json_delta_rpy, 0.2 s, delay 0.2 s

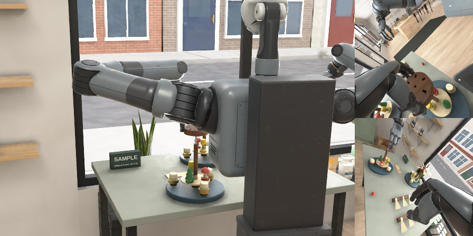R 453 -353 313, 1 0 -100, 64 77 1, 22, tips 17 27 124, 25 66 124, 6 66 125, -13 40 66. L 434 108 248, -1 -1 -100, 1 100 -1, 79, tips 16 1 124, 28 -95 125, 6 -93 124, -14 -43 56. Base. Camera -1096 447 670, 96 -17 -24, -17 -98 1

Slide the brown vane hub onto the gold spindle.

{"right": {"grip": 0.24}, "left": {"position": {"x": 0.2, "y": -0.1, "z": -4.5}, "grip": 0.67}}
